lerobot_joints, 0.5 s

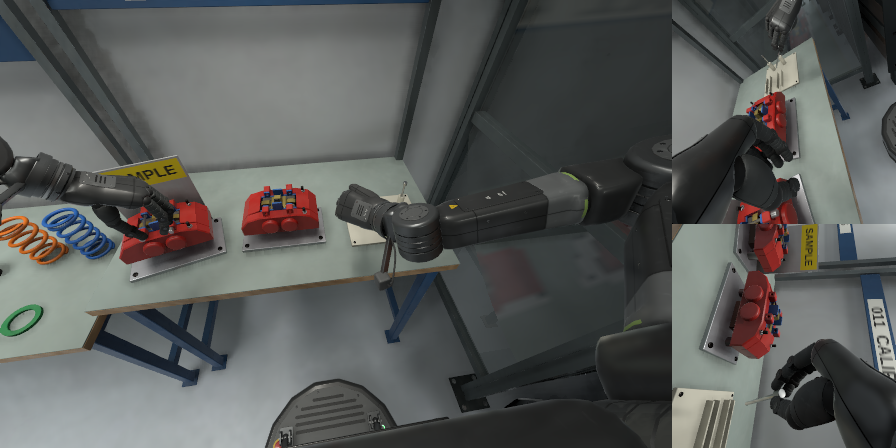R joints 97 47 -115 132 9 -58 41, 469 -114 192, 72 -23 -66, 43 89 15, 4, tips 16 36 124, 24 55 125, 6 55 125, -10 42 59, -22 41 54. L joints 62 68 -46 102 107 -79 -40, 424 299 239, 0 0 -100, -34 94 -1, 20, tips 15 -29 125, 21 -64 126, 4 -64 125, -12 -65 122, -28 -67 109. Torso joints 334. Base. Head -8 48. Camera 77 -10 604, 65 -9 -75, -14 -99 0
{"right_j1.pos": 97.3, "right_j2.pos": 47.4, "right_j3.pos": -115.3, "right_j4.pos": 131.9, "right_j5.pos": 8.6, "right_j6.pos": -57.8, "right_j7.pos": 41.0, "right_grip.pos": 5, "right_thumb_x.pos": 15.6, "right_thumb_y.pos": 35.9, "right_thumb_z.pos": 124.2, "right_index_x.pos": 23.7, "right_index_y.pos": 55.4, "right_index_z.pos": 125.0, "right_middle_x.pos": 6.0, "right_middle_y.pos": 55.4, "right_middle_z.pos": 125.5, "right_ring_x.pos": -9.7, "right_ring_y.pos": 41.7, "right_ring_z.pos": 58.8, "right_little_x.pos": -21.6, "right_little_y.pos": 40.6, "right_little_z.pos": 53.5, "left_j1.pos": 61.6, "left_j2.pos": 68.4, "left_j3.pos": -45.8, "left_j4.pos": 102.1, "left_j5.pos": 106.8, "left_j6.pos": -79.4, "left_j7.pos": -39.9, "left_grip.pos": 21, "left_thumb_x.pos": 15.1, "left_thumb_y.pos": -29.1, "left_thumb_z.pos": 124.5, "left_index_x.pos": 21.0, "left_index_y.pos": -64.4, "left_index_z.pos": 125.5, "left_middle_x.pos": 4.1, "left_middle_y.pos": -64.4, "left_middle_z.pos": 125.0, "left_ring_x.pos": -12.5, "left_ring_y.pos": -65.2, "left_ring_z.pos": 121.7, "left_little_x.pos": -27.7, "left_little_y.pos": -66.7, "left_little_z.pos": 109.2, "t1.pos": 334.5, "forward.pos": 0.0, "left.pos": 0.0, "turn_left.pos": 0.0, "pan.pos": -8.1, "tilt.pos": 47.9}

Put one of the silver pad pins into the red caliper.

{"right_j1.pos": 87.0, "right_j2.pos": 27.6, "right_j3.pos": -119.5, "right_j4.pos": 128.5, "right_j5.pos": -14.3, "right_j6.pos": -75.0, "right_j7.pos": 37.1, "right_grip.pos": 0, "right_thumb_x.pos": 15.8, "right_thumb_y.pos": 41.0, "right_thumb_z.pos": 123.0, "right_index_x.pos": 22.8, "right_index_y.pos": 53.4, "right_index_z.pos": 124.8, "right_middle_x.pos": 5.8, "right_middle_y.pos": 50.9, "right_middle_z.pos": 123.5, "right_ring_x.pos": -9.8, "right_ring_y.pos": 41.0, "right_ring_z.pos": 59.5, "right_little_x.pos": -21.3, "right_little_y.pos": 40.6, "right_little_z.pos": 53.4, "left_j1.pos": 61.5, "left_j2.pos": 68.4, "left_j3.pos": -45.8, "left_j4.pos": 102.1, "left_j5.pos": 106.8, "left_j6.pos": -79.3, "left_j7.pos": -39.9, "left_grip.pos": 21, "left_thumb_x.pos": 15.1, "left_thumb_y.pos": -29.1, "left_thumb_z.pos": 124.6, "left_index_x.pos": 21.0, "left_index_y.pos": -64.1, "left_index_z.pos": 125.6, "left_middle_x.pos": 4.1, "left_middle_y.pos": -64.1, "left_middle_z.pos": 125.5, "left_ring_x.pos": -12.5, "left_ring_y.pos": -65.2, "left_ring_z.pos": 121.7, "left_little_x.pos": -27.7, "left_little_y.pos": -66.6, "left_little_z.pos": 109.2, "t1.pos": 335.0, "forward.pos": 0.0, "left.pos": 0.1, "turn_left.pos": 0.0, "pan.pos": -8.1, "tilt.pos": 47.9}
